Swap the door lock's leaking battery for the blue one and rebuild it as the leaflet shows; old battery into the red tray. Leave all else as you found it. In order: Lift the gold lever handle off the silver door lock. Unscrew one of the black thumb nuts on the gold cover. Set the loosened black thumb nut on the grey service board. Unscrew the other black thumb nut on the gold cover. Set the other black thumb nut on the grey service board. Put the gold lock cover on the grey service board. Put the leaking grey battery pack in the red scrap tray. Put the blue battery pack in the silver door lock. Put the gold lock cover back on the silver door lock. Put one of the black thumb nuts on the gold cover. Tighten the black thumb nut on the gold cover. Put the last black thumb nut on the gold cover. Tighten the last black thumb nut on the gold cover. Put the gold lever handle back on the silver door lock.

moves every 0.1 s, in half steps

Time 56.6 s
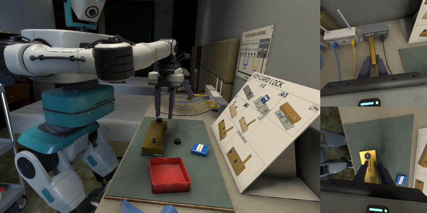C517 R507563425500600499592500461042e475505358 L550559499557582494490500401022e473508567

R486500523500536500500
R487500525500536500500
R489500523500536500500
R487500522500536500500
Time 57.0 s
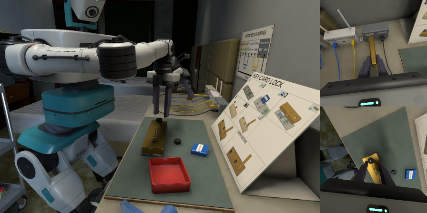C517 R504563430500600499577500436042e476504361 L550559499557582494490500401022e473508567

R489500518500532500500
R492500512500520500500
R495500507503508500500
hold
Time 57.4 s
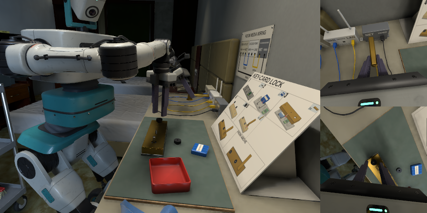C517 R503563433500600500568500427042e476504363 L550559499557582494490500401022e473508567

R500500500500502500500
hold
hold
hold
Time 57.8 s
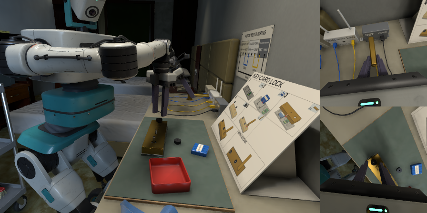C517 R503563433500600500568500426042e476504363 L550559499557582494490500401022e473508567

R500518500
R500536500
R500538500
R501530499
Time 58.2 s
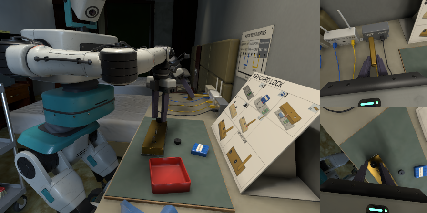C517 R503570433500600500568500426042e476507363 L550559499557582494490500401022e473508567

R500518500
hold
hold
R500498500500500500474
hold
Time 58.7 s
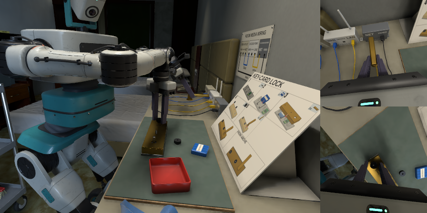C517 R503571433500600500568500426042e476508363 L550559499557582494490500401022e473508567

hold
hold
hold
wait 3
R500500500500458500500
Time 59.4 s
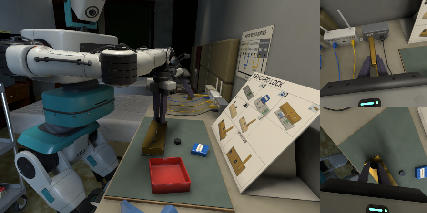C517 R503571433500600500571500429026e476508363 L550559499557582494490500401022e473508567

R500500500500416500500
R500500500500402500500
R500500500500402500500
R500500500500402500500
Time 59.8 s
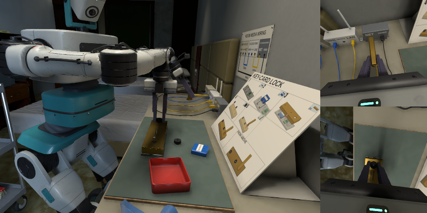C517 R503571433500600500600500496026e476508363 L550559499557582494490500401022e473508567

R500500500501402501500
R500500500501402501500
R500500500500402500500
R500500500500402500500
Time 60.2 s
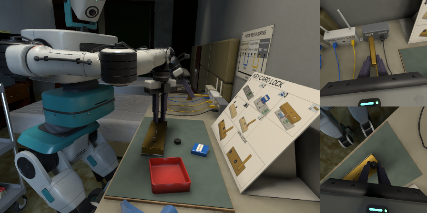C517 R503571433500600500576500565026e476507362 L550559499557582494490500401022e473508567

R500500500500402500500
R500500500500400500500
R500500500500400500500
R500500500500402500500
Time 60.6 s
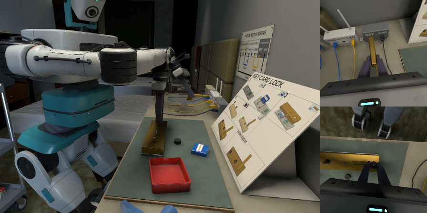C517 R503571433500600500510500600026e476507362 L550559499557582494490500401022e473508567

R500500500500402500500
R500500500499402501500
R500500500499402501500
R500500500500402500500
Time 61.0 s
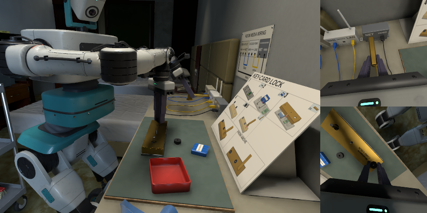C517 R503571433500600500439500579026e476507363 L550559499557582494490500401022e473508567

R500500500500408500510
R500500500500444500507
R500500500500482500500
hold
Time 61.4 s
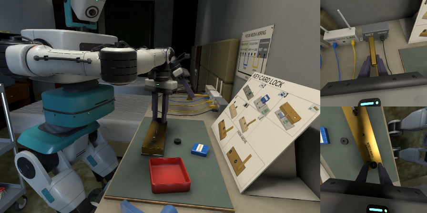C517 R503571433500600500416500554033e476507362 L550559499557582494490500401022e473508567

R500500500500508500500
R500500500500546500500
R500500500500586500500
R500500500500602500500
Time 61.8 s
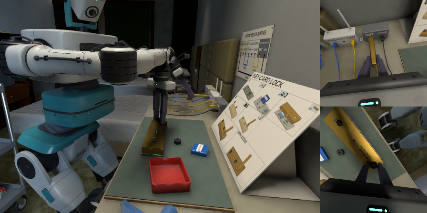C517 R503571433500600500447500585033e476507362 L550559499557582494490500401022e473508567

R500500500500606500500
R500500500500608500500
R500500500500606500500
R500500500500606500500
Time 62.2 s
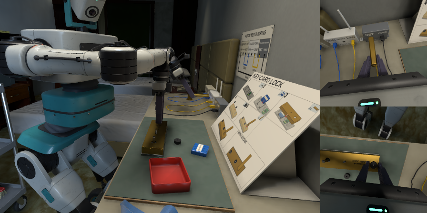C517 R503571433500600500525500597033e476507363 L550559499557582494490500401022e473508567

R500500500500608500500
R499500501500608500500
R499500501500606500500
R500500500500606500500e501506499
